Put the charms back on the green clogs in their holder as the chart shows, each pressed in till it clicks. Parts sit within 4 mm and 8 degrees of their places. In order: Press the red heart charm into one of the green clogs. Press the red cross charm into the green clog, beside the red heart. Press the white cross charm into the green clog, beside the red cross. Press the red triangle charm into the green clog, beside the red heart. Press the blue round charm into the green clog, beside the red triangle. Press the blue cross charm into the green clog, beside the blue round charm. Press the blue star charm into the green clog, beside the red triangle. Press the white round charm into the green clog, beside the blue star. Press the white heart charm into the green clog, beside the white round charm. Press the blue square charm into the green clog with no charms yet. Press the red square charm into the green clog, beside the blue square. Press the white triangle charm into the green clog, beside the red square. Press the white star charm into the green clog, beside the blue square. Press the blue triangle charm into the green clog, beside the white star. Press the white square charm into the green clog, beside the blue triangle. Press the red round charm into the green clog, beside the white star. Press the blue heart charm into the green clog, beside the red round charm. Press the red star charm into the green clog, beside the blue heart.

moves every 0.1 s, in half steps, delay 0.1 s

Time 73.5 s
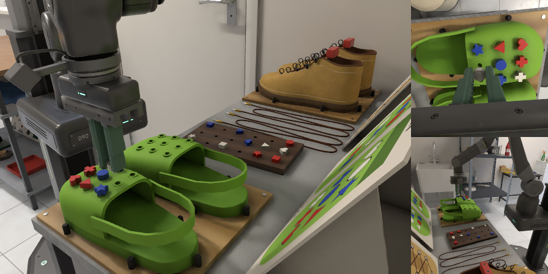C526 R462563354500600500420500561016e442442420

hold
hold
hold
R501498504
hold
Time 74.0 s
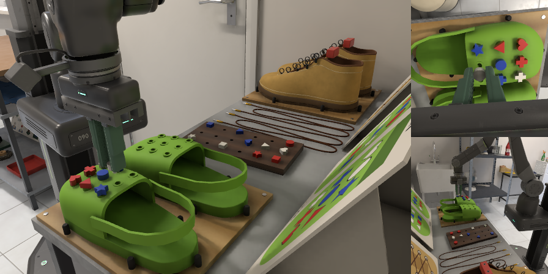C526 R462562355500600500420500561016e442442420

R501500504
hold
hold
hold
R500512500
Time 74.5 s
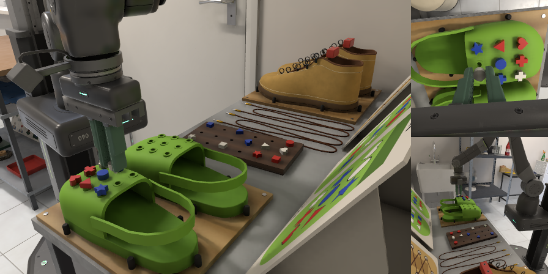C526 R462563355500600500420500561016e442442420

R500528500
R500532500
R498526501
R499520503
R499518503
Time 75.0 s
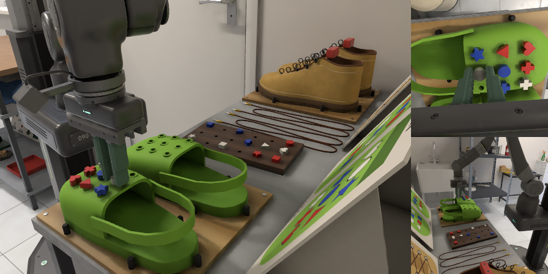C526 R462569355500600500420500561016e444444417

R499516503
R499514503500500500500
R499502503
R499492503
R499490503
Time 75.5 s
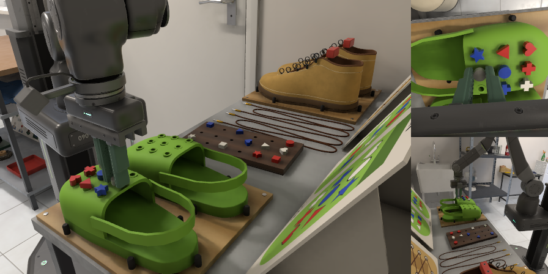C526 R462569355500600500420500561016e444444417

hold
hold
hold
R498502501
R498504501500500500510
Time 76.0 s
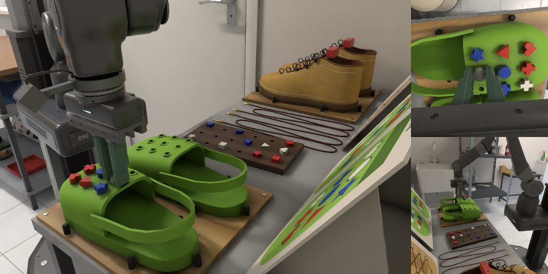C526 R462569355500600500420500561016e444444417

R501504502500500500506
hold
hold
hold
hold
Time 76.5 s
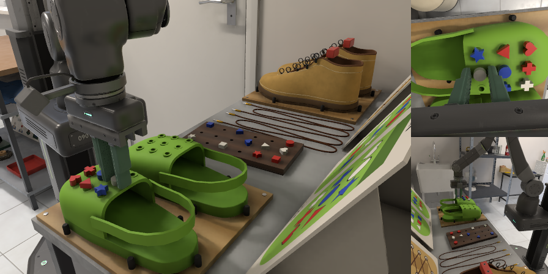C526 R463570355500600500420500561022e444444417

R498496501
R498486501
R503476505
R526476521
R553482540500498500504
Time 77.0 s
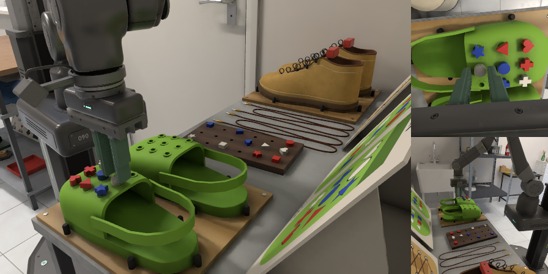C526 R465566356500600500420500560022e444443420

R572488555
R582492563500498500500
R587496567500498500500
R589500566500498500500
R589504566500498500500
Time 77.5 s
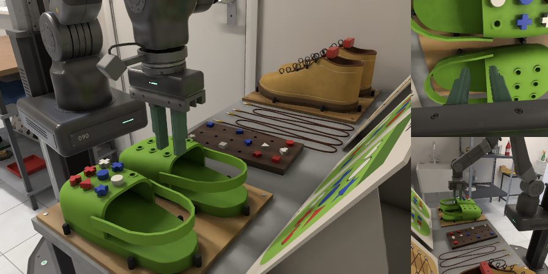C526 R487565372499600500419500559026e453441429

R588506564502496499500
R588508564
R588512564
R588516564499498498500
R585518563
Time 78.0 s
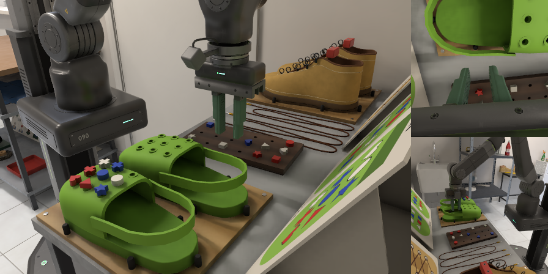C526 R511568389499600500418500557026e465444437

R584524562502498499500
R583528560502496499500
R578536556
R568542551
R546546537500498500500
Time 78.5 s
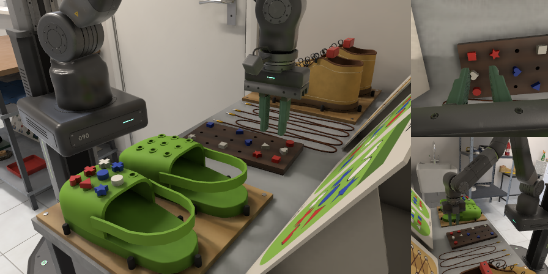C526 R533577405499600500417500555026e479453443

R526542521
R510524508501498497500
hold
R497498499
hold
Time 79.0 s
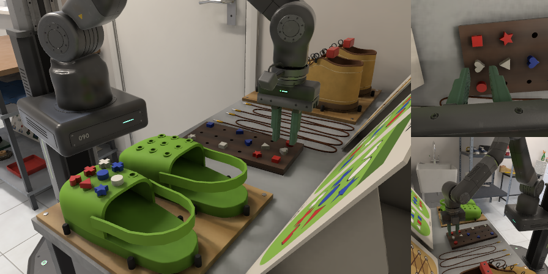C526 R537583407500600500416500554026e484456444

hold
hold
R496498498
hold
hold
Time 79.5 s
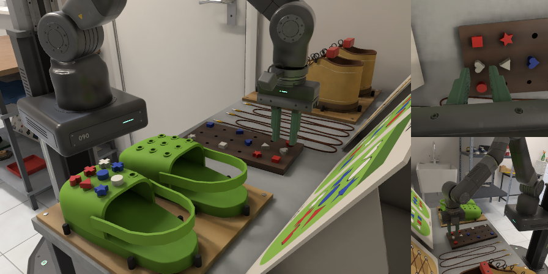C526 R536583407500600500416500554026e484456443

hold
R497514499
R497530499
R497530499
R498518501500500500500
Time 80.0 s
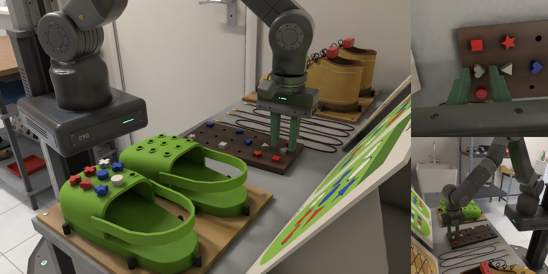C526 R536587407500600500416500554026e486459442

R497508502
hold
hold
R499498498500500500474
hold
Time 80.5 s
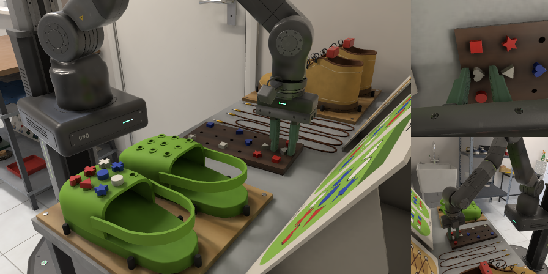C526 R536589407500600500416500554026e487460442

hold
hold
hold
hold
R498496501
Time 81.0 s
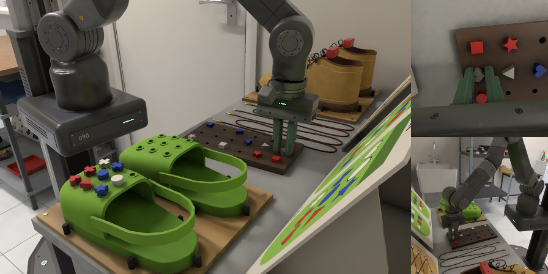C526 R536589407500600500416500554015e487460442

R498484501
R496470501
R486450493
R475436483500502500500
R454432470500504500500
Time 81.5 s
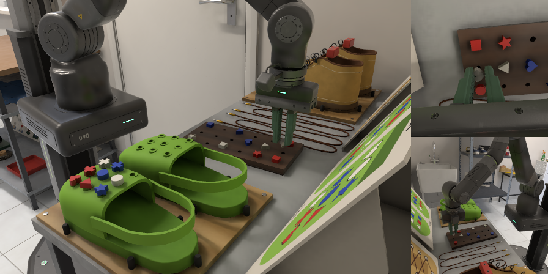C526 R534579405500600500416500555015e481454443

R435438459
R424446450500502500500
R419456446500502500500
R416466445
R413472445500502500500
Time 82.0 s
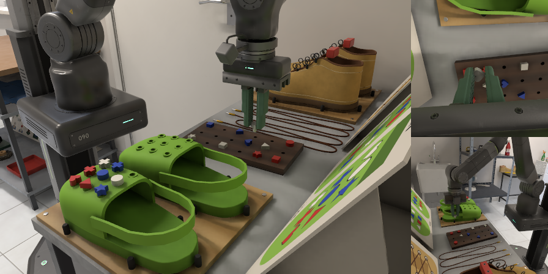C526 R514566392500600500417500556015e465444439

R412476443499504503500
R412480443
R412484443500502500500
R411486441
R409492443498502501500
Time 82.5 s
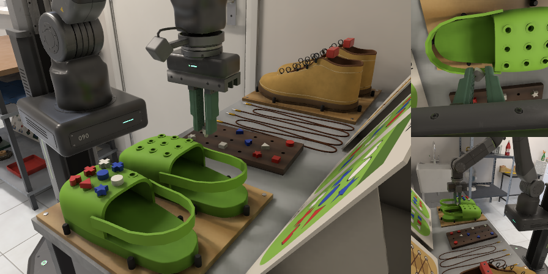C526 R491561377501600501419500558015e452440433

R412496443
R416500445498502501500
R421504449500504500500
R437508460
R454508470498502501500
